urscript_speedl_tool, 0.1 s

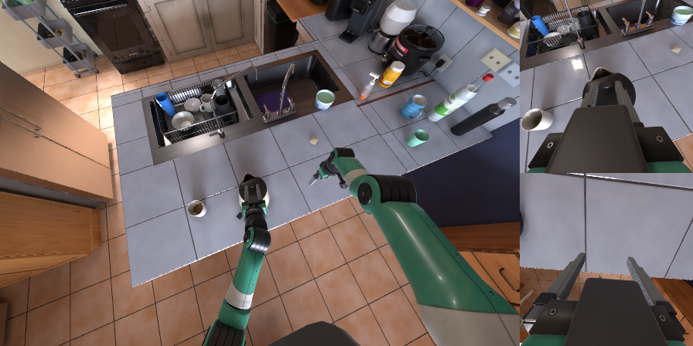R 282 776 267, 0 100 0, 93 0 37, 80. L -31 668 195, -10 60 79, 99 1 12, 33. Base. Camera 903, 0 93 36, 100 0 0

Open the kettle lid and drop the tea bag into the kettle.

speedl(in_tool([0.000, 0.000, 0.000, 0.00, 0.00, 0.00]), a=5) # right
rq_move(0) # right
speedl(in_tool([0.000, -0.005, 0.039, 0.00, 0.00, 0.00]), a=5) # left
rq_move(151) # left
set_base([0.000, 0.000, 0.00])
